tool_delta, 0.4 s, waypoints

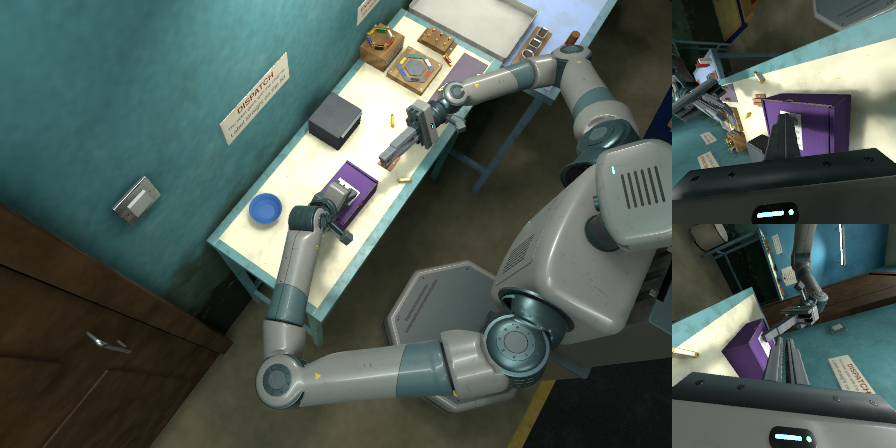R 150 1090 587, -72 9 -68, -35 -90 26, 7. L 62 1152 513, 42 70 58, -42 71 -56, 0. Base. Camera 2083, 2 94 35, 100 -2 0

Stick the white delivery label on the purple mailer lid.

R505522456500500500555 L510485449499501500540 B500500500
